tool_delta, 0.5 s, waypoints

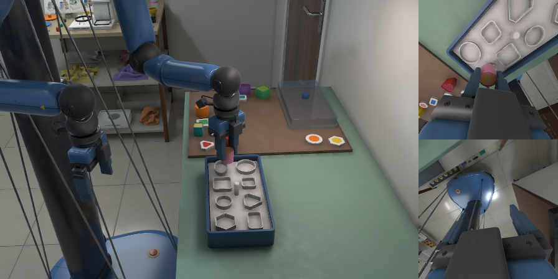R -290 627 750, 0 100 0, -23 0 -97, 94. L 31 677 933, 0 100 0, -77 0 -64, 35. Base. Camera 793, -2 56 83, 100 3 0

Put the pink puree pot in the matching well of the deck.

R500500500 L580582497499500500490 B500500500
